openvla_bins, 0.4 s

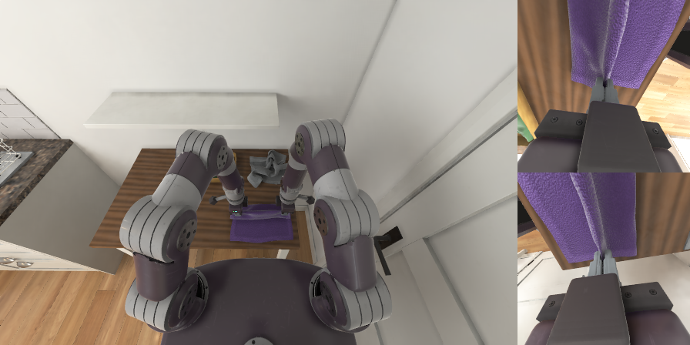R 115 174 840, 0 61 79, 1 -79 61, 7. L -91 176 835, -1 62 79, 0 79 -62, 6. Base. Head 0 52. Camera 843, 0 -61 -79

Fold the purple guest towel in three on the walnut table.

127 156 127 128 128 128 10 128 156 127 128 128 128 10 128 128 128 128 128
